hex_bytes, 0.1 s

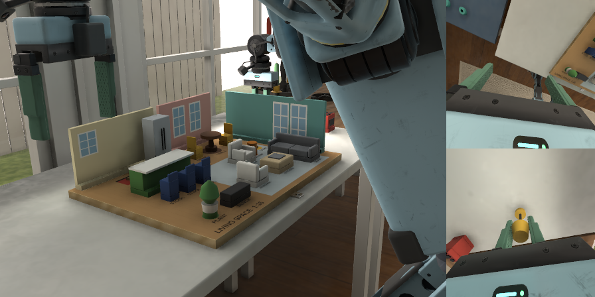R 121 322 1511, 0 100 0, -81 0 59, 30. L -185 124 541, 0 100 -1, 40 1 91, 110. Base. Camera 393, -1 30 95, 100 3 0

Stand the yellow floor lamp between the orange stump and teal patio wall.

8BA79A754800800800CC1800800800800800800000800800800
